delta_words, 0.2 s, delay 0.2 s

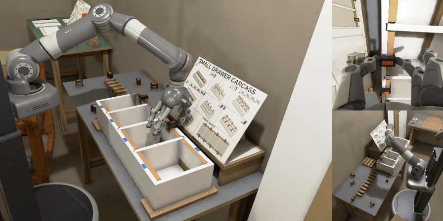R 59 676 1065, -3 100 0, -88 -2 -48, 37, tips 0 -32 175, 30 96 176, 0 28 177, -30 95 176. Base. Camera 835, 2 50 87, 100 -5 0

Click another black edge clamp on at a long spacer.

R left 1 down 21 near 1 tipaway 0 close 15t500527490i500500500m500460482r500500500 B500500500
